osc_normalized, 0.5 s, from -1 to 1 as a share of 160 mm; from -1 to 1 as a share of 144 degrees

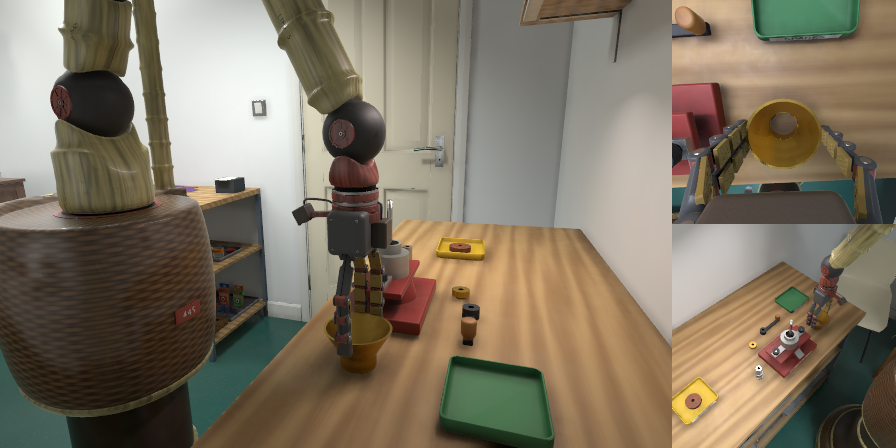R 542 -8 58, 0 0 -100, 7 -100 0, 97. Base. Camera 755 -520 346, -42 88 -23, 91 42 -3

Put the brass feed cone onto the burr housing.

[0.000, 0.017, 0.237, 0.003, 0.002, 0.000, -0.32, 0.000, 0.000, 0.000]
